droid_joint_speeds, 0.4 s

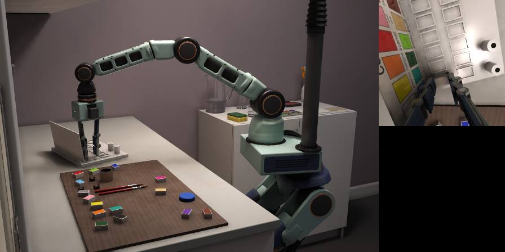R joints -1 52 -2 56 1 73 59, 679 3 48, 0 -1 -100, -86 -52 0, 29. Torso joints 227. Base. Camera 534 1446 482, -14 -96 -24, -99 15 -1

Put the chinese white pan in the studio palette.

[0.00, 0.05, 0.00, 0.03, 0.00, -0.07, 0.00, 0.86, -0.001, 0.000, 0.000, 0.000]
